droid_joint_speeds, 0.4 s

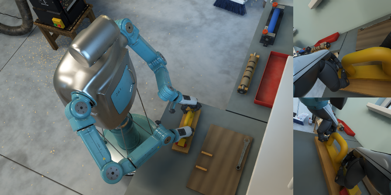R joints 57 39 -74 106 46 -48 33, 472 -68 32, -8 16 -98, 79 61 4, 6, tips 18 32 106, 18 63 108, 6 43 74. L joints 31 11 -52 108 -14 -102 85, 470 75 32, 12 -12 -98, -82 -57 -3, 6, tips 17 -31 106, 18 -62 108, 7 -43 74. Torso joints 287. Base. Camera 740 -649 1473, -32 43 -84, 92 36 -16

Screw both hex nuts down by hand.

[-0.17, -0.05, 0.13, 0.14, -0.47, -0.26, 0.55, 0.97, 0.000, -0.009, 0.000, 0.000, -0.010, 0.000, 0.000, 0.000, 0.000, 0.00, 0.14, 0.00, 0.10, 0.16, 0.19, -0.19, 0.96, 0.002, 0.010, 0.000, 0.003, 0.013, 0.000, 0.000, 0.000, 0.000, 0.000, 0.000, 0.000, 0.000]
